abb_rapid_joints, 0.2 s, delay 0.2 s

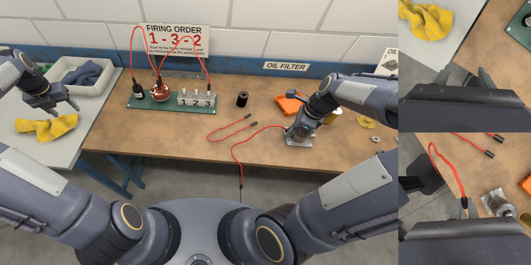R joints -19 12 -42 107 -5 56 -80, 393 -342 177, 6 10 -99, 87 -50 0, 14. L joints 35 22 7 76 -21 65 -2, 469 514 209, 14 6 -99, 39 -92 0, 66. Torso joints 558. Base. Head 0 56. Camera 43 1 699, 55 0 -83, 0 -100 0
T_ROB_R: MoveAbsJ [-19.3,11.8,-42.4,106.8,-4.7,56.0,-80.1], vmax, fine, tool0;
T_ROB_R: g_MoveTo 14.3;
T_ROB_L: MoveAbsJ [35.0,22.0,6.9,75.5,-20.7,65.0,-1.8], vmax, fine, tool0;
T_ROB_L: g_MoveTo 66.0;
Set_torso [558.0];
Set_base [0.0,0.0,0.0];
Set_head [0.0,56.4];

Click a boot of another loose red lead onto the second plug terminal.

T_ROB_R: MoveAbsJ [-19.3,11.8,-42.4,106.7,-4.7,56.1,-80.1], vmax, fine, tool0;
T_ROB_R: g_MoveTo 0.0;
